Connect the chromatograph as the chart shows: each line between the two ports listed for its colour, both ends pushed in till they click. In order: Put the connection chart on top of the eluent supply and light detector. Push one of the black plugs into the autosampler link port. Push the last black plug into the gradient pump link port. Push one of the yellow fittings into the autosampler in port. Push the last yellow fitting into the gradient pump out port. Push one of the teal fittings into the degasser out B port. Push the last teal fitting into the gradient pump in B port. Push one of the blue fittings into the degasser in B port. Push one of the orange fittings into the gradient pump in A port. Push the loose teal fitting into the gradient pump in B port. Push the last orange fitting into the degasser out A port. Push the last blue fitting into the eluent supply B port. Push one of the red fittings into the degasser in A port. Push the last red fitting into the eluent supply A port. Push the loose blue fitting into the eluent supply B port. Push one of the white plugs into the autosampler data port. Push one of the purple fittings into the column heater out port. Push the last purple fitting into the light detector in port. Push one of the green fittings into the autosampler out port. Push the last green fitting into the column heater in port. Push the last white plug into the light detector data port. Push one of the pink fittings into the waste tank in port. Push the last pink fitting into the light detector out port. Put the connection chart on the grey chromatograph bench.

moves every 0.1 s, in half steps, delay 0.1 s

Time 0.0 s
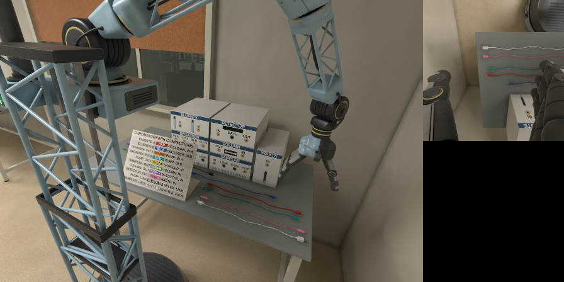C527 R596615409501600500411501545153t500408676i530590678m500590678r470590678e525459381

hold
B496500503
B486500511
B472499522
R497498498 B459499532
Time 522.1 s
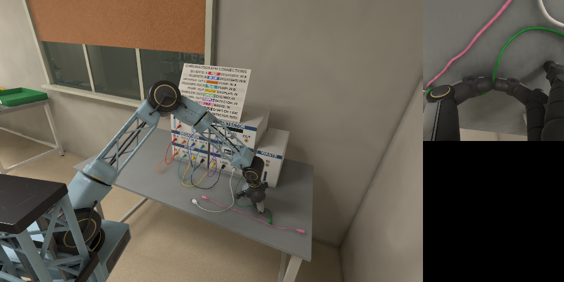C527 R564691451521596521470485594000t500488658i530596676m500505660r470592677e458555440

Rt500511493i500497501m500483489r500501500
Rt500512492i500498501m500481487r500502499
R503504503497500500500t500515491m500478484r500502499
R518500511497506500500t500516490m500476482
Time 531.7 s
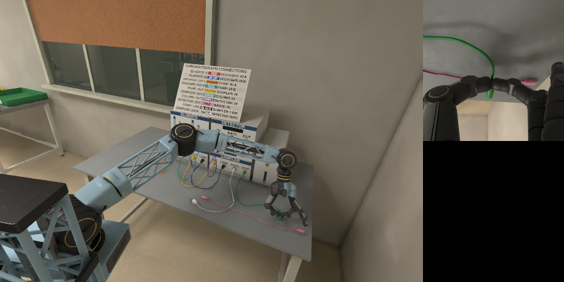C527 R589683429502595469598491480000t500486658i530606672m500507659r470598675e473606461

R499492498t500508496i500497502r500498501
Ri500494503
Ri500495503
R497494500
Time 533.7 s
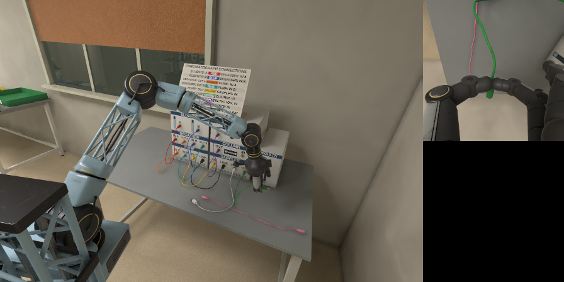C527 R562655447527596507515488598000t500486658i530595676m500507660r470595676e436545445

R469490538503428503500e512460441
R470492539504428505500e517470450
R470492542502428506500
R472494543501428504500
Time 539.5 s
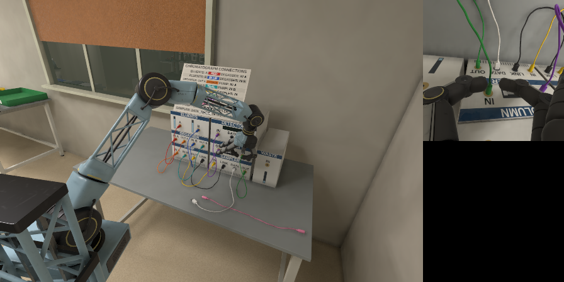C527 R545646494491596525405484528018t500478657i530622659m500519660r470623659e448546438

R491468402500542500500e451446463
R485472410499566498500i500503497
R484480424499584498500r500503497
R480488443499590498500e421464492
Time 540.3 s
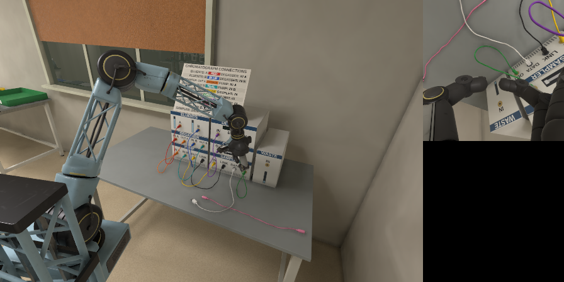C527 R539640465519596520479485596018t500478657i530621661m500519660r470622659e420531432

R470500475496578498500e427520550
R470502478496578498500e429534565
R469504480496580498500i500503497e431548576
R467504481496582498500e436560585
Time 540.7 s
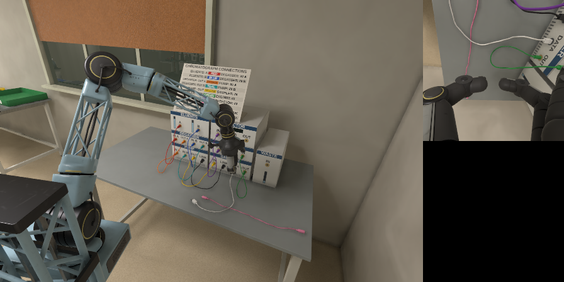C527 R532640459527596505535485592018t500478657i530619662m500519660r470622659e405536444

R467506484496582498500i500503497e443574590
R467506486496584501500i500506495e453584589
R465508488496586501500e466590586
R465508488496588501500i500505496e478592581
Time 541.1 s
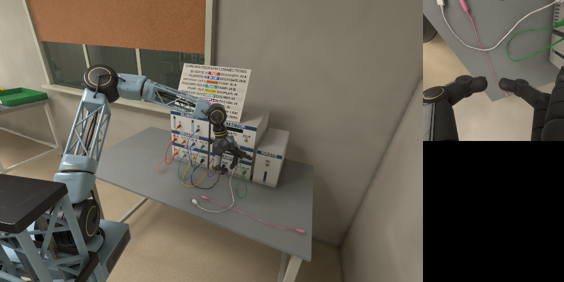C527 R525641455524596488583486555018t500478657i530622660m500519660r470622659e395552461

R463510488496590501500i500503497e492592573
R461512486497594503500e506590564
R461516486497596503500e519584555
R460518487497598505500e528576547
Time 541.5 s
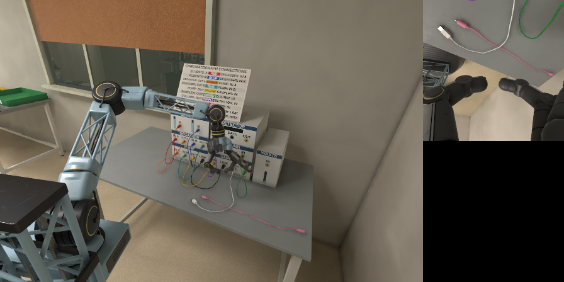C527 R517643452510596474599487490018t500478657i530624657m500519660r470622659e394570474

R458522489497600505500e534570539
R460524490498604504500e539564532
R458528492500604506500e541558525
R460532490500604506500e543552521
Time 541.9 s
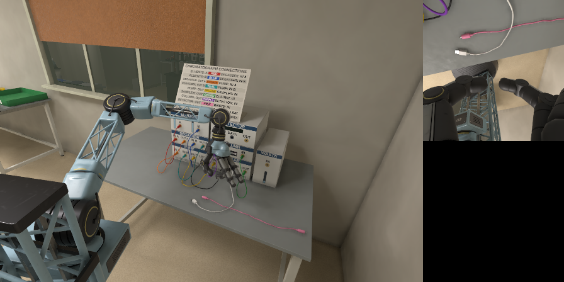C527 R507648449488596475566489425018t500478657i530625657m500519660r470622659e401583481

R461538492500604506500e537548518
R462542496502606506500e533546516
R464548502504606505500e529546515
R467552502503604503500e519550515
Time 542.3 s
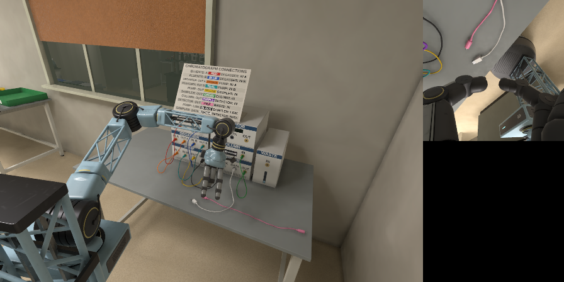C527 R499657449472596492495491401018t500478657i530625657m500519660r470622659e407593485

R470558505503600503500e508548515
R473562508503596503500e501544513
R475564508503584503500e486502502
R474564510503570503500e475452487
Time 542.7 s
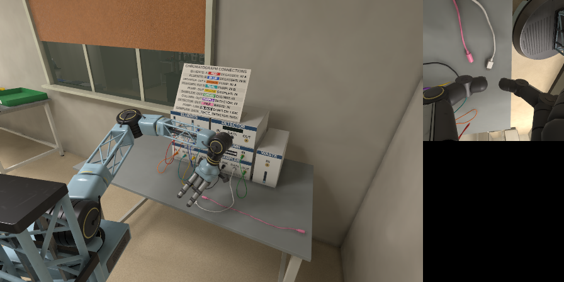C527 R493670451473595514432491427018t500478657i530625657m500519660r470622659e406600487

R477556507503544500500e477434480
R481544506500520500500e483448483
R488526505499504498500e488470489
R496510501
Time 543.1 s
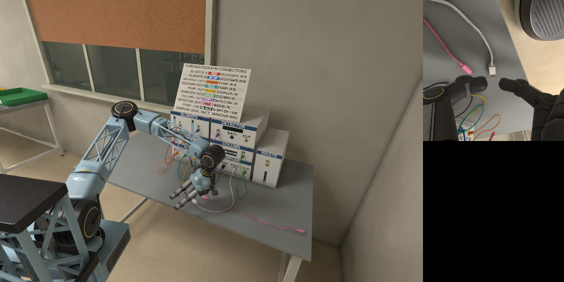C527 R489679452476595520418491443018t500478657i530625657m500519660r470622659e403589484

hold
hold
R502518499500494500500
R502536496500488500500
R505548496500484500500e516528510
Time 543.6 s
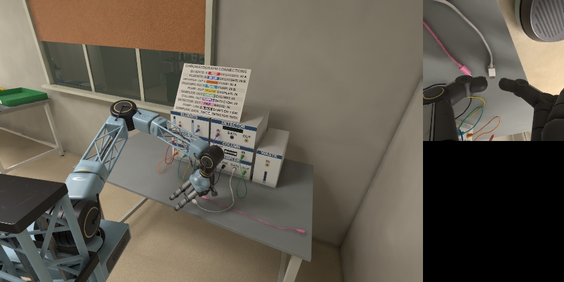C527 R489682452475595519420492440018t500478657i530625657m500519660r470622659e404590484

R502548496500486500500e515532511
R503542497
R502530499
R499514498
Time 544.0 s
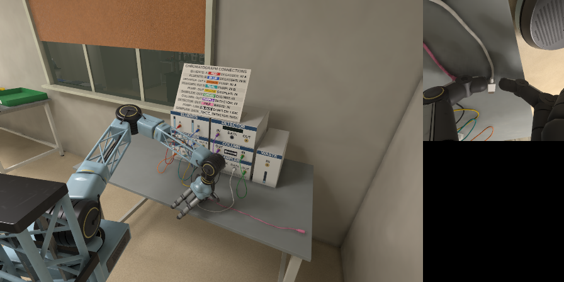C527 R490691451474595517425491434018t500478657i530625657m500519660r470622659e407595486

hold
Rt500500501
hold
Rt500501501m500498500r500502498
R498504501t500504501m500495500
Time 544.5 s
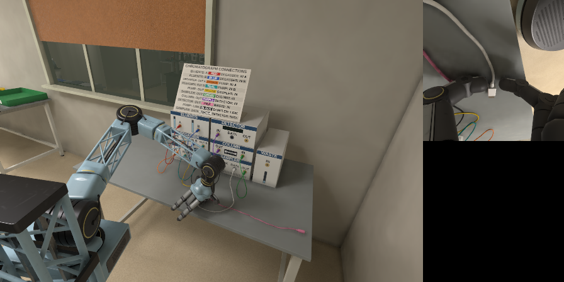C527 R490692451474595518425492434017t500479657i530625657m500519660r470622659e406595486

R497506503m500495500
R497506503t500503501m500495500r500503497
Rt500502502m500495500
R497496500t500502502m500495500
